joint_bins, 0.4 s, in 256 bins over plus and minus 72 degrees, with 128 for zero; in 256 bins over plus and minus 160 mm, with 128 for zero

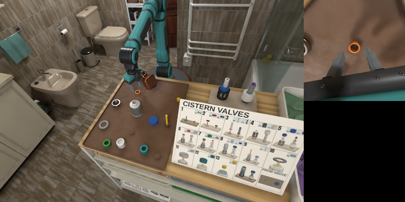R joints 27 -3 106 0 78 -66, 559 -252 57, 0 0 -100, -64 77 0, 48. Base. Camera 1304 -191 737, -67 2 -74, 15 98 -11

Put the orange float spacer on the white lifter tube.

128 129 132 128 124 128 112 128 128 128
